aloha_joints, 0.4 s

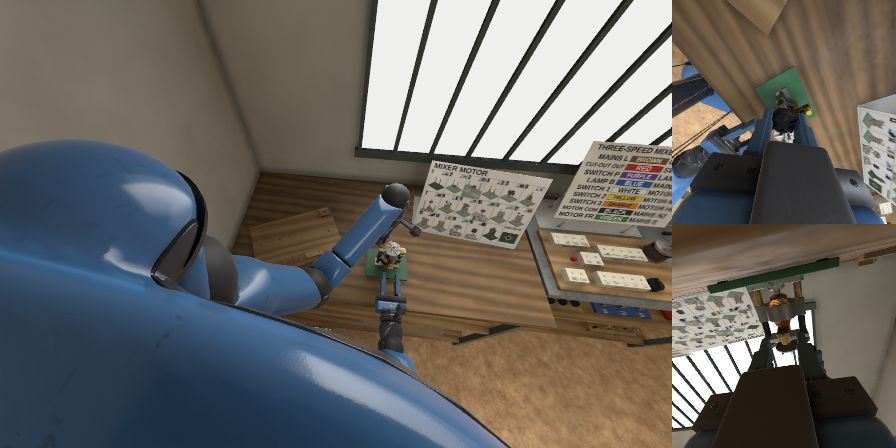R joints -43 -10 66 -147 -37 -27, 443 19 92, 92 40 -4, -40 92 0, 36. L joints -15 17 92 0 -110 89, 518 101 185, 0 1 -100, 96 -27 0, 32. Torso joints 830. Base. Head 30 58. Camera 90 34 921, 46 27 -85, 50 -87 0
[-0.259, 0.296, 1.613, -0.008, -1.913, 1.558, 0.34, -0.743, -0.173, 1.144, -2.564, -0.644, -0.465, 0.38, 0.830, 0.000, 0.000, 0.000, 0.523, 1.012]

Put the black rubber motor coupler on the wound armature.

[-0.347, 0.346, 1.540, -0.004, -1.887, 1.788, 0.00, -0.743, -0.173, 1.144, -2.565, -0.643, -0.464, 0.38, 0.830, 0.000, 0.000, 0.000, 0.523, 1.012]
